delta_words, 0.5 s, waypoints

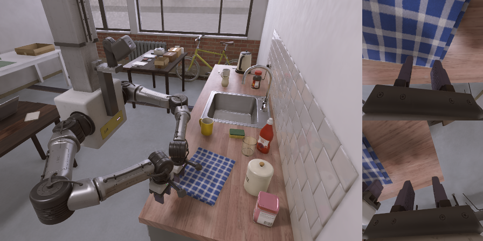R -78 693 523, 0 100 -1, -49 -1 -87, 38. L -18 769 690, 0 100 0, -49 0 -87, 38. Camera 1722, 0 54 84, 100 1 0

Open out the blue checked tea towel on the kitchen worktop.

R down 1 away 1 tipaway 0 L left 4 down 26 near 2 tipaway 0
